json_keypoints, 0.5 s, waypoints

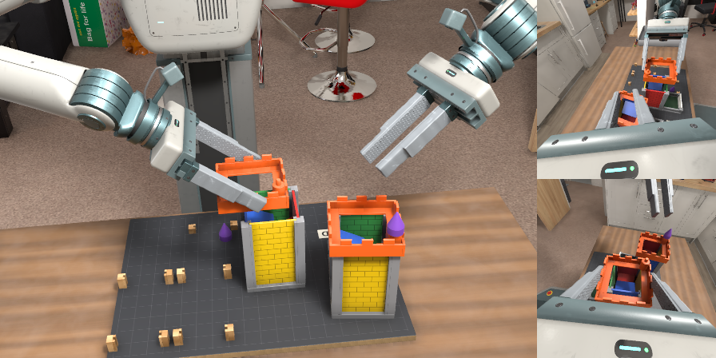R 585 102 202, -3 79 -62, 100 3 0, 106. L 653 281 269, 29 -76 -58, -93 -36 1, 30. Camera 1378 104 753, -82 2 -57, 6 100 -5
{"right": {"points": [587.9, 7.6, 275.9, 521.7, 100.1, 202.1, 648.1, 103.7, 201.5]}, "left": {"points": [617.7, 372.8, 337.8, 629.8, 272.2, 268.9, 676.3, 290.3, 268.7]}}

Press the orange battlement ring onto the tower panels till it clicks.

{"right": {"points": [591.4, 35.6, 267.9, 531.5, 129.8, 195.0, 647.8, 131.8, 194.7]}, "left": {"points": [617.6, 372.0, 337.7, 629.7, 271.5, 268.7, 676.2, 289.6, 268.4]}}
